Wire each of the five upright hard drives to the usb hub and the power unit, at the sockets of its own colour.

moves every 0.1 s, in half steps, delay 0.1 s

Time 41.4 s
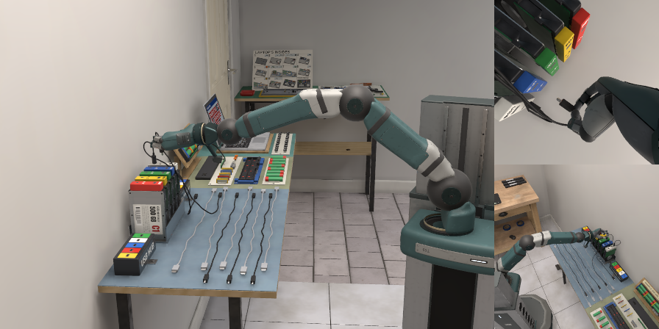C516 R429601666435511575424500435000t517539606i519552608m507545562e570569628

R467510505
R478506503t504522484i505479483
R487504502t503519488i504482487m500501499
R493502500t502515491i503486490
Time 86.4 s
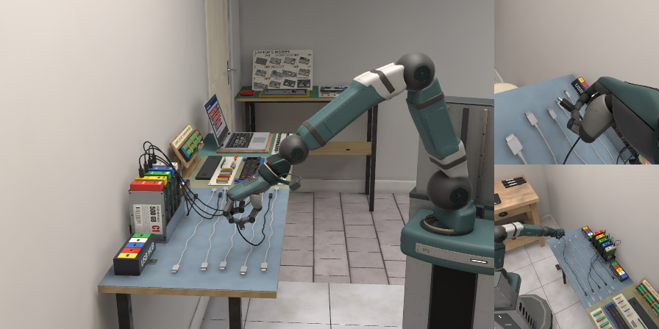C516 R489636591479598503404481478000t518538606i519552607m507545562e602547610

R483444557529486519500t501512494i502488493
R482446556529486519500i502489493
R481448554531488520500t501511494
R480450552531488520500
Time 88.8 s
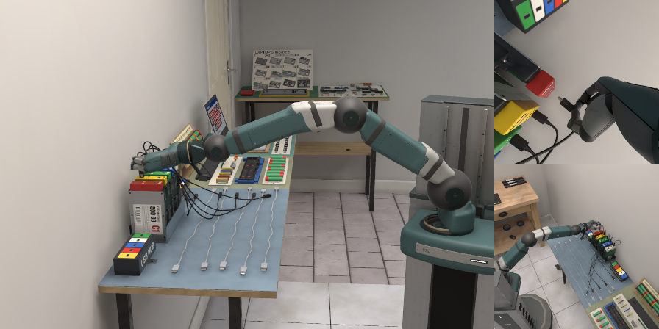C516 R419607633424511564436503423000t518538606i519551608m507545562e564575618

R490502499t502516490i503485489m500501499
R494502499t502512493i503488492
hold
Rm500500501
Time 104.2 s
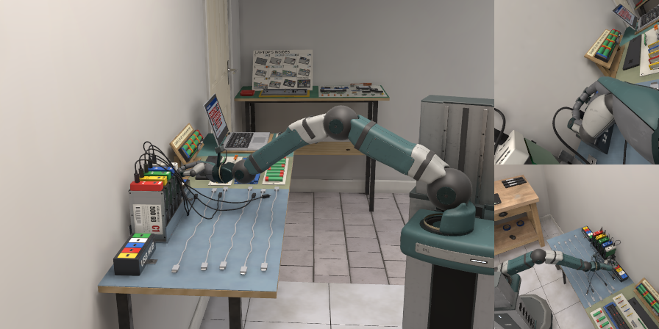C516 R436638699403513480481509598000t518539605i520553608m506545563e563587648

R474510493500498500500t501508496i501492495
R483506497500498500500t501505498i500494497m500499501
R490504499t500503499i499496498m500499503
R496500501m500499504
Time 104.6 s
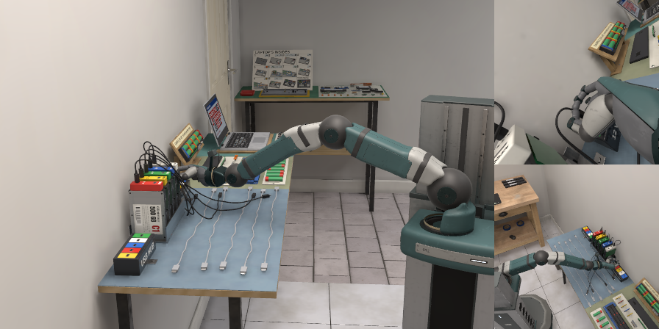C516 R431640697403512478479509597000t518539606i521553608m506545563e560594648

hold
Rm500500503
hold
Rm500500502
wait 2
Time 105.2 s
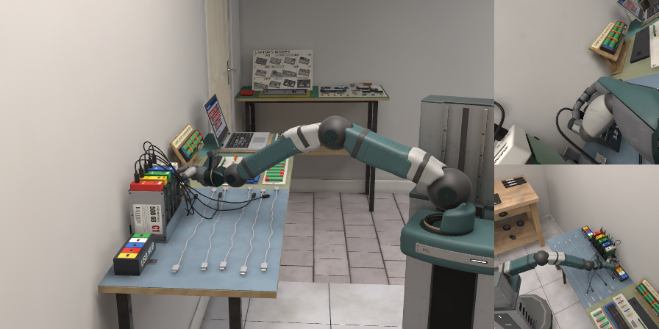C516 R431640698403512478479509597000t517538606i519553609m506544569e559594648

R501498497504500502500
R501496497507500503500
R502496496509498506500
R501494494514498510500
R501494494514498510500
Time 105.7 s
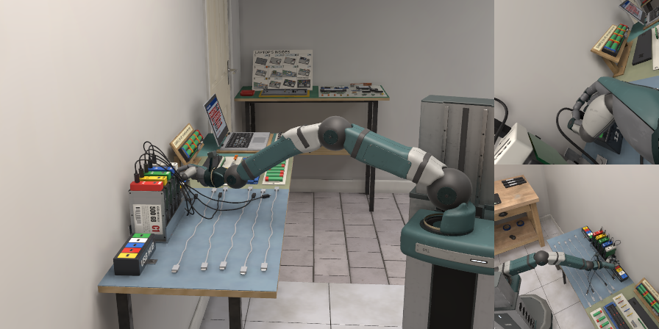C516 R431639697403510478479504598000t517538606i519553609m506544569e559594648

R499494496511500505500
R501496497507500503500
R501496497504500502500
hold
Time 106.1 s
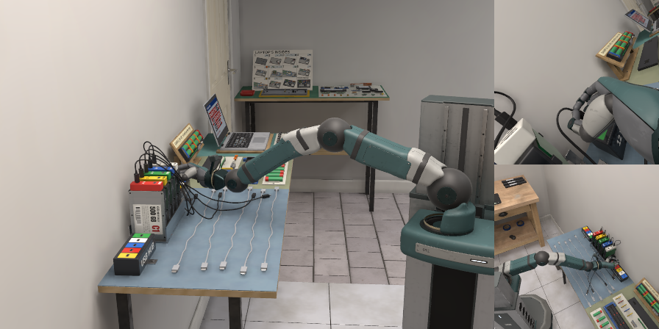C516 R431638696403508478478495597000t517538606i519553609m506544569e559596648

R500498500501500502500
R500500500
hold
hold
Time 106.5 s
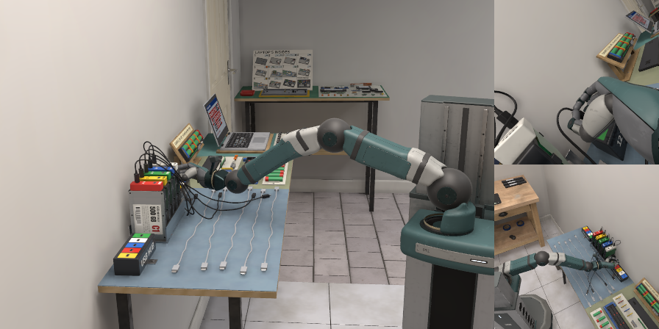C516 R431637696403507478478494597000t517538606i519553609m506544569e559596648

hold
R500500500498500501500
R500502500496500501500
R501504502494500502500
R501502502494500502500
R499504503493500500500
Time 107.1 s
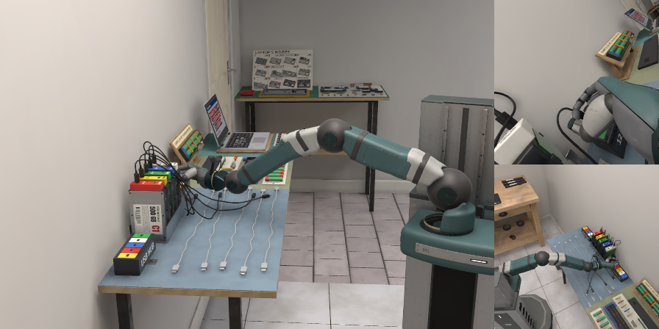C516 R431638696403506478478496597000t517538606i519553609m506544569e559596648

R499504503493500500500
R501506502489500502500
R501508502483500504500
R501512504478502503500
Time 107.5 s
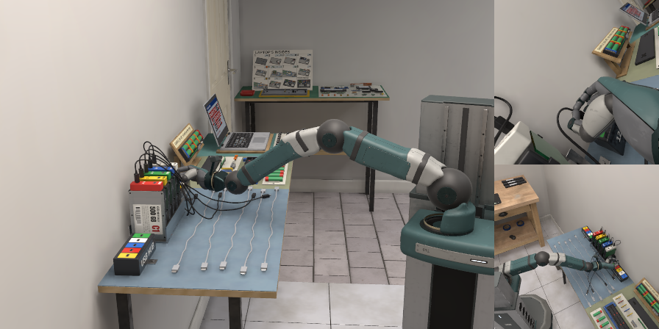C516 R431639697402503478478502598000t517538606i519553609m506544569e559597648

R501512504478502503500
R501512504481502503500
R501512502487502502500
R501512502494500502500
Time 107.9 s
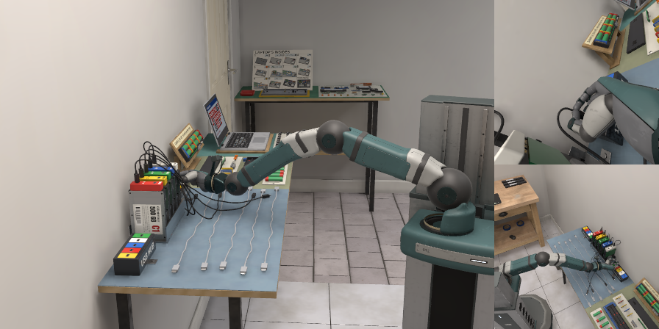C516 R431641697402497479479517596000t517538606i519553609m506544569e558598648

R500512500
R500512500500500500500
R500510500
R500512500
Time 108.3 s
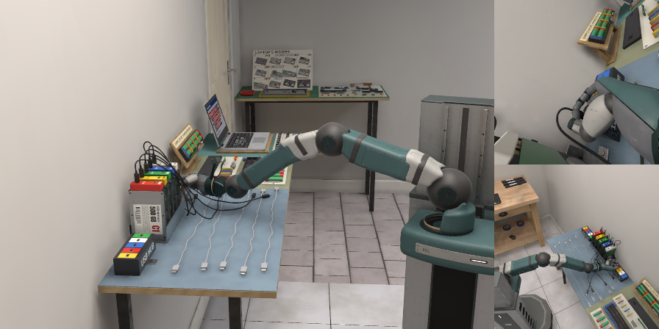C516 R431644698402496479479519596000t517538606i519553609m506544569e558599648

R500514500m500500501
R500516500
R500518500
R500522500
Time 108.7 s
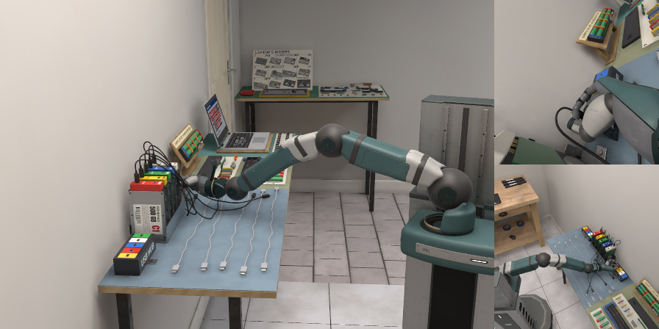C516 R431645698402496479479519596000t518538606i519553609m506544570e557600649

R500522500m500500501
R500522500
R500526500
R500530500
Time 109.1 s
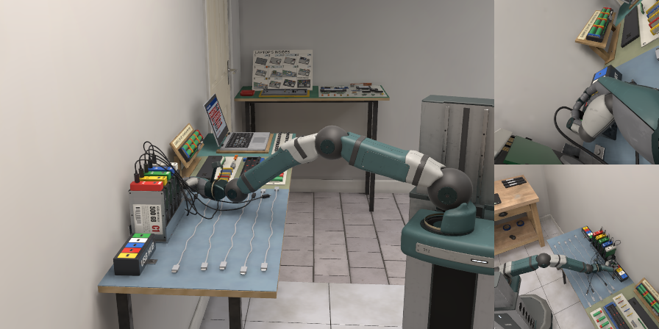C516 R431646698402495479479519596000t519538606i519553609m506544570e557602649

R500532500
R498504501500500500500
R500504500499500498500t499506497i501495496
Rt499504498i500496497
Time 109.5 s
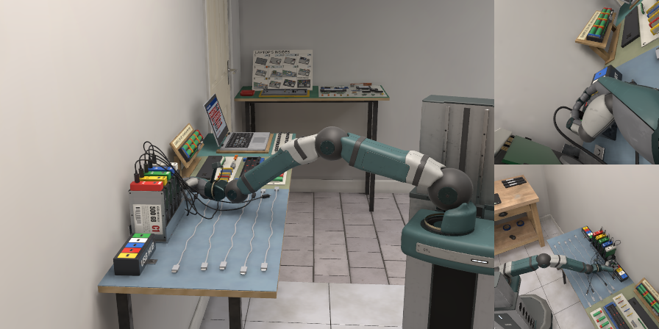C516 R431646698402495479479518596000t519537606i519552609m506544571e557602649

hold
hold
Rt500505498i501494497
R500506500499500498500
Rt500507497i501493496m500500499
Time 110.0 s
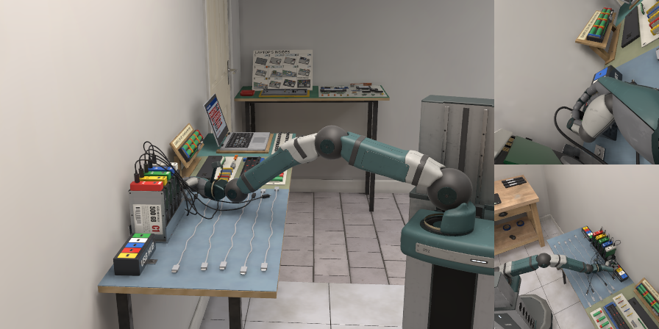C516 R431646698402495479479519596000t518538606i519553609m507544571e557601649

R502504499
Rt500505497i501496496m500499500
Rt500499500i500503498m500500502
R500504500t500494501i499509499m500499503
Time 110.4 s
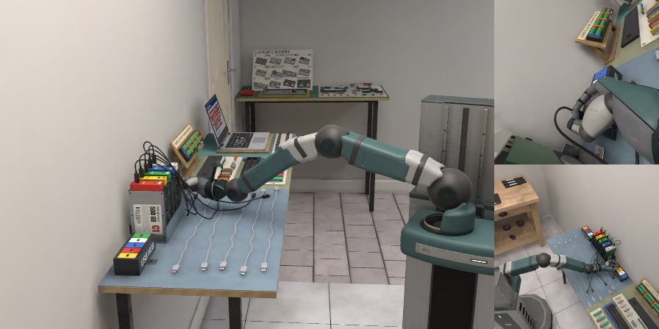C516 R431646698402496479479519596000t518538606i519553609m507544570e557601649

Rt500493502i499510499m500500502
Rt500493502i499509500m500500502
Rt500497500i500504500m500501502
Ri500501500
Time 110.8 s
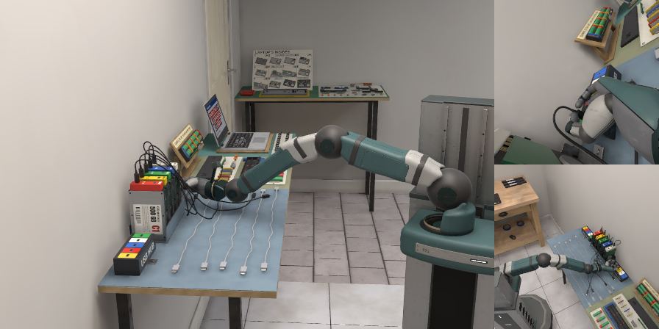C516 R431647698402496479479519596006t518532607i518562607m507543573e557601649

Rt500501499i500499500
R507500500
R517498503500502500500m499500501
R528496505
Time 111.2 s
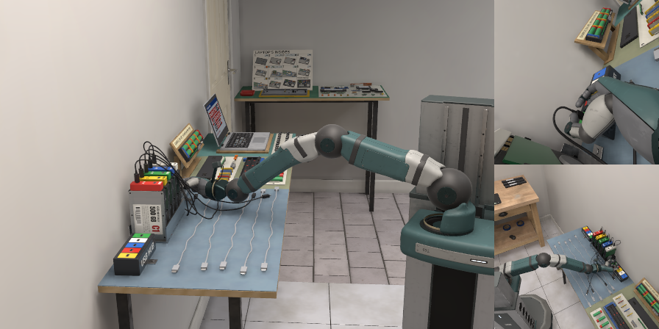C516 R432646698402496480479519596007t518531607i518563608m507544574e557600649

R535492505500502500500
R543486507500504500500
R547482509502504499500
R546484510507504493500
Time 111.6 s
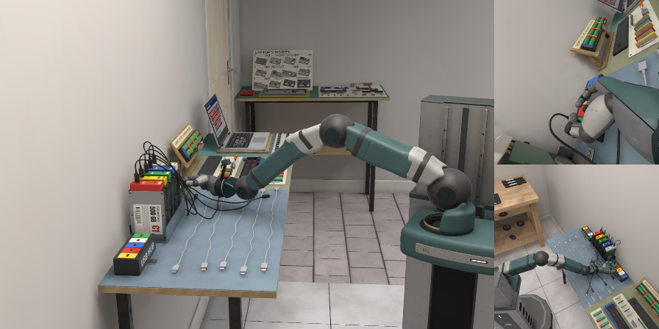C516 R441644700402496482482519596007t518531607i518563608m506544575e561593649

R538488510512502485500
R537490512517502479500
R538490513521500474500
R538490513522500471500
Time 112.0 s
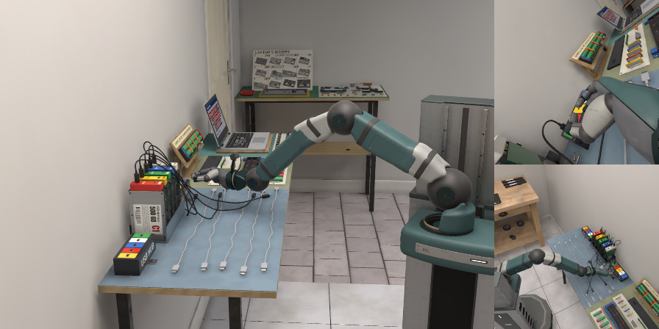C516 R449642702402510484485511598007t518531607i518563608m506544575e566584649

R537490512521498474500
R534490511521498474500
R532490512520496472500
R532492512520496472500
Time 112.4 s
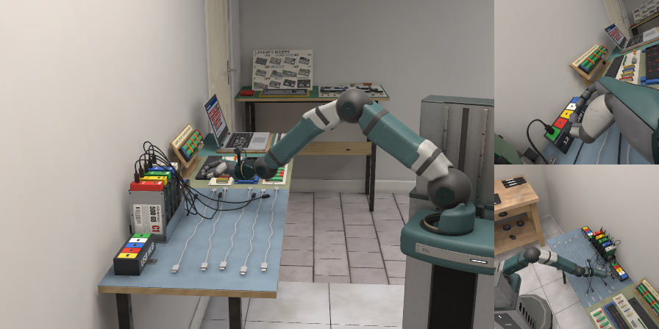C516 R458641705406532486485498599007t518531607i518563608m506544575e572575649

R532492512520494472500
R531490510519494471500
R531490510519492471500
R534492511519492471500
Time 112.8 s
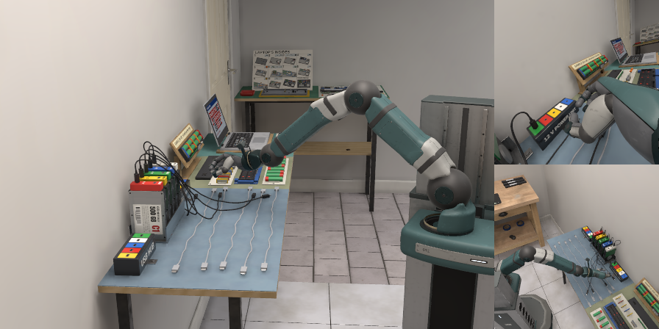C516 R465640708416553489479487597007t518531607i518563608m506544575e578569648

R535492513517492472500
R535490513517492474500
R535492513515492476500
R529494512511494481500
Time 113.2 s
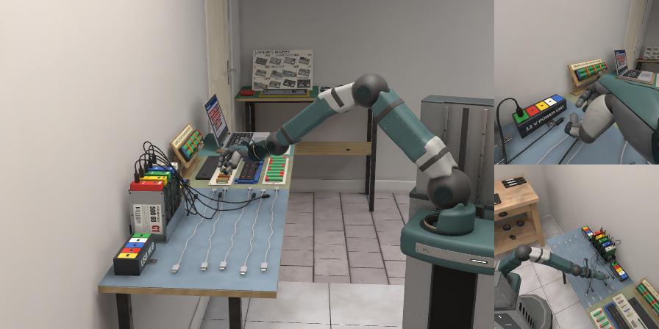C516 R473639711429570492470480593007t518531607i518563608m506544575e583564647

R523494509509496484500
R515496504
R507498503502500496500
hold
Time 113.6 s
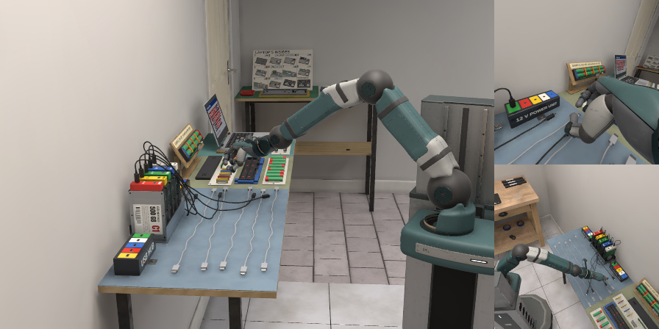C516 R478638712436577494465478591007t518531607i518563608m506544575e586562647

R498500501500500500500
R499500498
B506500497
B518500490
B533500486
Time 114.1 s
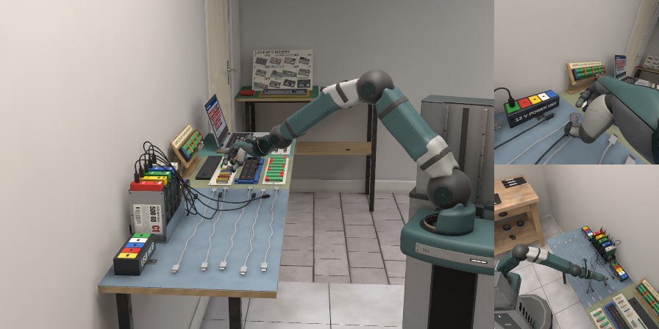C516 R478638713436577495466478591007t518531607i518563608m506544575e586562647

B545500485
B554500481
B558500477
R501500502 B558500475
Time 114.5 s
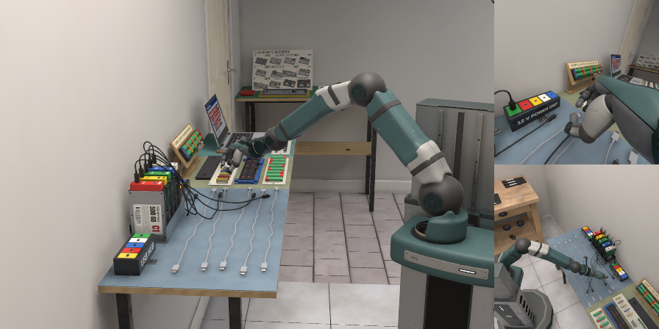C516 R474638709436577499472478594007t518531607i518563608m506544575e577562635

B553500476
B545501479
B533501485
R500500500 B518501490
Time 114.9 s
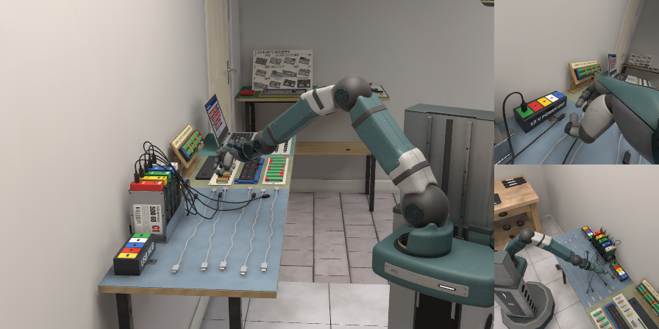C516 R468638702436577504480478595007t518531607i518563608m506544575e565562621

hold
hold
hold
hold
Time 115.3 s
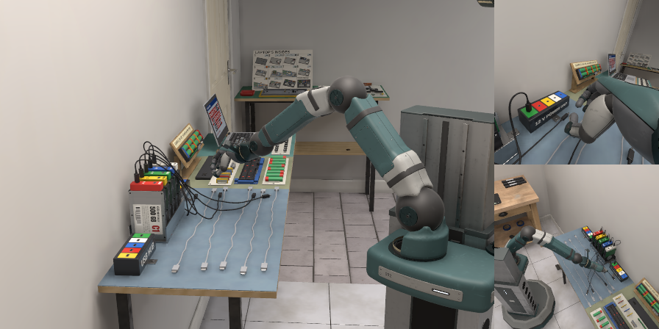C516 R467638701436577505481478596007t518531607i518563608m506544575e562562618

hold
hold
hold
hold
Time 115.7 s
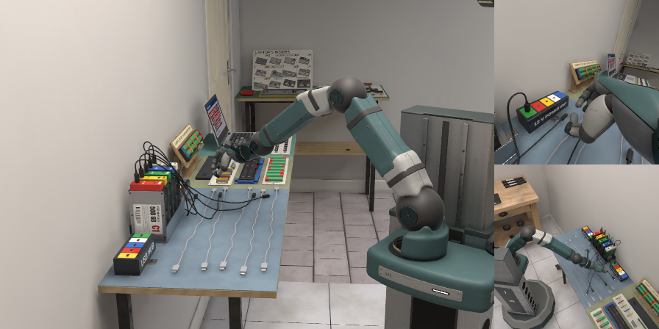C516 R467638701436577505481478596007t518531607i518563608m506544575e562562618

R505500504501500497500t498489501i498511500 B500500500
R511502509503498493500t497482507i497521509
R522504519506496484500t497479512i498519512
R531506525507494478500t497485510i499512509
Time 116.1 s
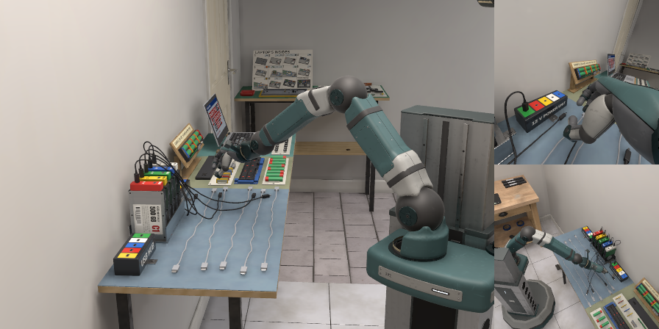C516 R468638702438578506480478595020t517523609i516573610m506544575e563562618

R534508530509490474500i500506504
R536508531510488469500
R536508531508486468500t501498501m501500499
R534508530509486470500
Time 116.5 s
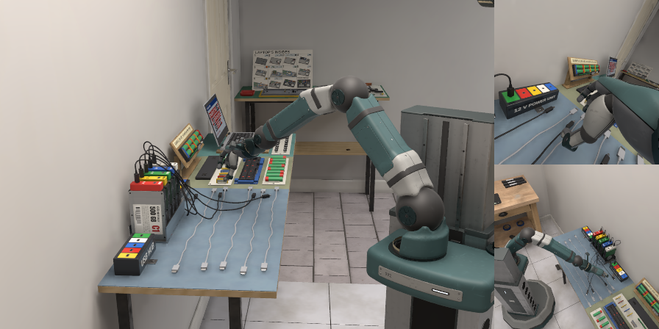C516 R476641708454589508469476592042t514508619i515586620m506544575e564562621

R533508528509484470500
R533508528507484471500
R532510529506482469500
R532512529506482469500
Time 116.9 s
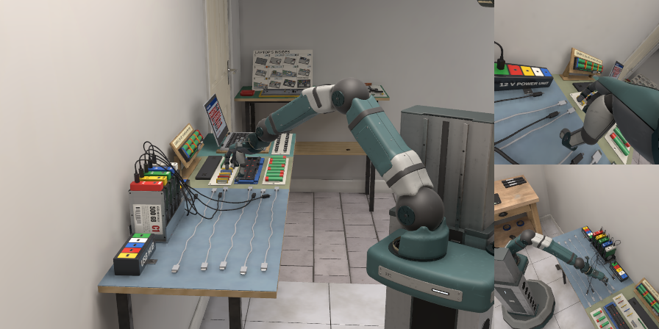C516 R484643715474596509454479586044t515507619i515587620m507544574e565564624

R534516530505482472500
R533516528504482473500
R533520528504482473500
R531522528503482476500
